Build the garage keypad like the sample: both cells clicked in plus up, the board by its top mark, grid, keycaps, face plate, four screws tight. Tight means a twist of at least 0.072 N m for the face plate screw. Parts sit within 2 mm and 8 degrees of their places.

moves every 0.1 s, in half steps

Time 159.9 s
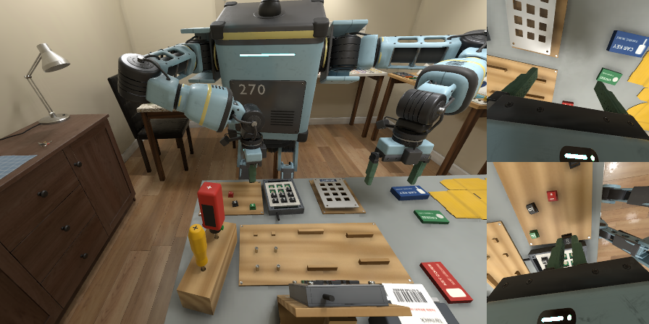C534 R505617400500600500481500598015e434531395 L600602373500600500600500500110e659525419

R552500491498406500500
R552500491498406500500
R552500491498406500500e558488490
R552500491500406500500e558488492
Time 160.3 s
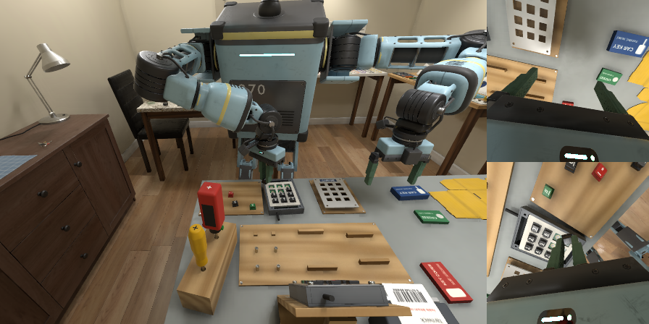C534 R517617398499600500422500562015e447529392 L600602373500600500600500500110e659525419

R550502491500408500500e555494494
R546510492498416500500
R539518493498428500500
R527526496498454500500
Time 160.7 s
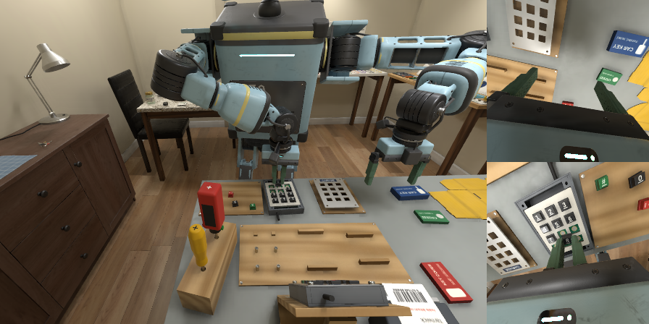C534 R527619396499600499400499505015e458530391 L600602373500600500600500500110e659525419

R512532498500476500500
R504522499
hold
hold
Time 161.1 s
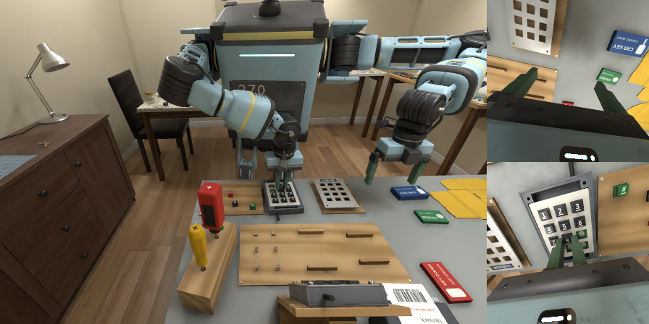C534 R528623396499600499400499494015e460533391 L600602373500600500600500500110e659525419

hold
R498502500
hold
R498502502
R500504502
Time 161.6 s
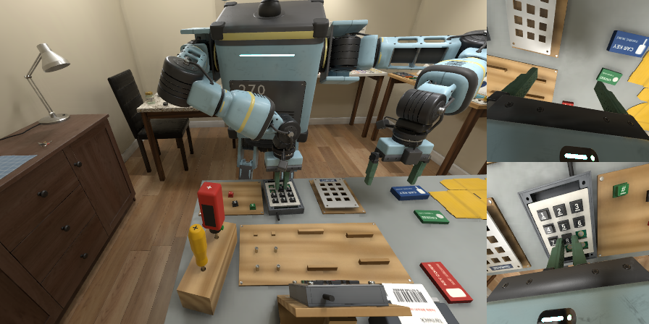C534 R528624396499600499400499494015e460533391 L600602373500600500600500500110e659525419

R500508500
R500510500
R500508500
hold
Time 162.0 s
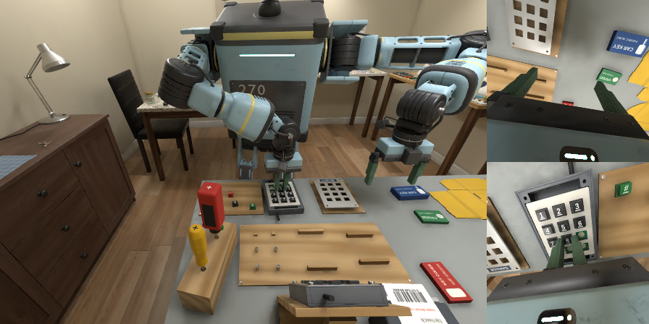C534 R528625396499600499400499494016e460534391 L600602373500600500600500500110e659525419

hold
R500502500500500500510
hold
hold
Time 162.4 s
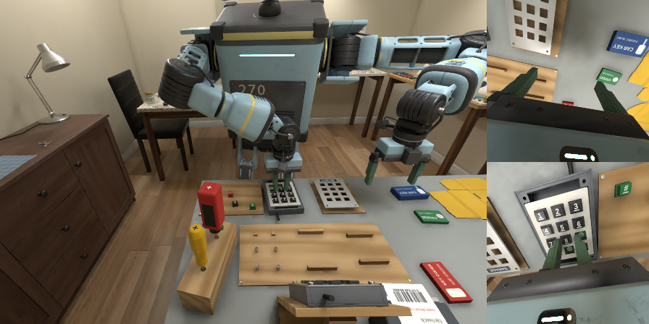C534 R528626396499600499400499494025e460534391 L600602373500600500600500500110e659525419

hold
hold
R500500500500500498492
hold
hold
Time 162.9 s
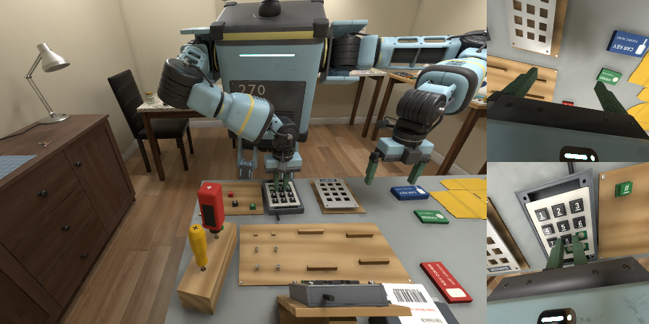C534 R528626396500600499400500494017e460534391 L600602373500600500600500500110e659525419

hold
R500474500
R492450501500506502500
R452454510500536502500e451462501
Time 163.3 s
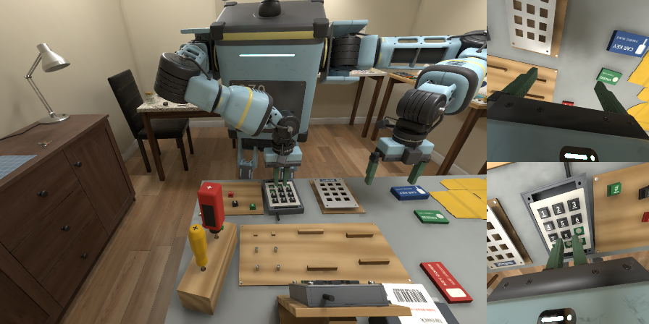C534 R526619396499600499400499499017e458531391 L600602373500600500600500500110e659525419

R406474519502570500509e410470508
R388490523502584498500e391482515
R388498523502586498500
R390500523502586500500
